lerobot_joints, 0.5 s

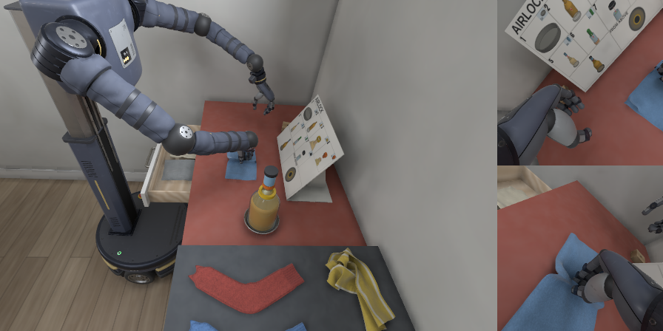R joints 50 9 -80 50 94 -48 -70, 520 31 776, 0 1 -100, -5 100 1, 0, tips 15 36 126, 21 52 126, 3 50 126, -13 47 122, -27 49 109. L joints 68 44 -88 80 65 -54 30, 599 250 913, -25 5 -97, -95 20 25, 39, tips 15 -20 124, 21 -74 126, 4 -74 125, -13 -74 122, -27 -76 109. Torso joints 808. Base. Camera 492 -847 1572, 5 73 -69, 100 1 8
{"right_j1.pos": 49.9, "right_j2.pos": 9.1, "right_j3.pos": -79.6, "right_j4.pos": 49.8, "right_j5.pos": 94.5, "right_j6.pos": -47.5, "right_j7.pos": -70.0, "right_grip.pos": 0, "right_thumb_x.pos": 14.9, "right_thumb_y.pos": 35.9, "right_thumb_z.pos": 125.6, "right_index_x.pos": 21.0, "right_index_y.pos": 52.1, "right_index_z.pos": 126.0, "right_middle_x.pos": 3.4, "right_middle_y.pos": 50.5, "right_middle_z.pos": 126.5, "right_ring_x.pos": -12.9, "right_ring_y.pos": 47.1, "right_ring_z.pos": 121.8, "right_little_x.pos": -27.2, "right_little_y.pos": 48.6, "right_little_z.pos": 109.2, "left_j1.pos": 67.9, "left_j2.pos": 44.1, "left_j3.pos": -87.7, "left_j4.pos": 79.8, "left_j5.pos": 65.1, "left_j6.pos": -54.5, "left_j7.pos": 30.3, "left_grip.pos": 40, "left_thumb_x.pos": 15.0, "left_thumb_y.pos": -20.0, "left_thumb_z.pos": 124.3, "left_index_x.pos": 21.1, "left_index_y.pos": -73.6, "left_index_z.pos": 125.5, "left_middle_x.pos": 4.0, "left_middle_y.pos": -73.8, "left_middle_z.pos": 125.1, "left_ring_x.pos": -12.9, "left_ring_y.pos": -74.1, "left_ring_z.pos": 121.8, "left_little_x.pos": -27.4, "left_little_y.pos": -76.3, "left_little_z.pos": 108.8, "t1.pos": 808.3, "forward.pos": 0.0, "left.pos": 0.0, "turn_left.pos": 0.0}

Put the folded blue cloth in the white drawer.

{"right_j1.pos": 50.5, "right_j2.pos": 9.5, "right_j3.pos": -80.2, "right_j4.pos": 51.1, "right_j5.pos": 93.6, "right_j6.pos": -47.9, "right_j7.pos": -68.0, "right_grip.pos": 1, "right_thumb_x.pos": 16.1, "right_thumb_y.pos": 55.7, "right_thumb_z.pos": 119.0, "right_index_x.pos": 20.5, "right_index_y.pos": 44.3, "right_index_z.pos": 122.9, "right_middle_x.pos": 4.1, "right_middle_y.pos": 42.9, "right_middle_z.pos": 123.5, "right_ring_x.pos": -12.8, "right_ring_y.pos": 47.8, "right_ring_z.pos": 121.8, "right_little_x.pos": -27.6, "right_little_y.pos": 49.3, "right_little_z.pos": 109.2, "left_j1.pos": 68.0, "left_j2.pos": 44.1, "left_j3.pos": -87.7, "left_j4.pos": 79.8, "left_j5.pos": 65.1, "left_j6.pos": -54.5, "left_j7.pos": 30.3, "left_grip.pos": 41, "left_thumb_x.pos": 15.1, "left_thumb_y.pos": -19.7, "left_thumb_z.pos": 124.3, "left_index_x.pos": 21.1, "left_index_y.pos": -73.7, "left_index_z.pos": 125.5, "left_middle_x.pos": 4.1, "left_middle_y.pos": -73.8, "left_middle_z.pos": 125.0, "left_ring_x.pos": -12.8, "left_ring_y.pos": -74.2, "left_ring_z.pos": 121.8, "left_little_x.pos": -27.3, "left_little_y.pos": -76.5, "left_little_z.pos": 108.8, "t1.pos": 808.2, "forward.pos": 0.2, "left.pos": 0.0, "turn_left.pos": 0.0}
